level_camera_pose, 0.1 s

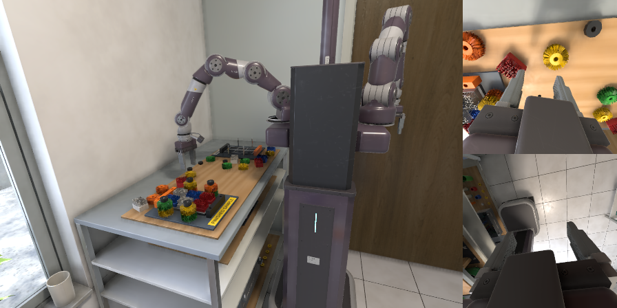R 736 303 1155, 0 100 0, 93 0 -38, 94. L -228 402 1095, 1 100 1, 61 -1 79, 54. Base. Camera 494, -2 31 95, 100 5 0
R684576539500600500593500462094 L443601524501600501561499579054 B500500500

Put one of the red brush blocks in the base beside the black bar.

L439603513501600500550500586055
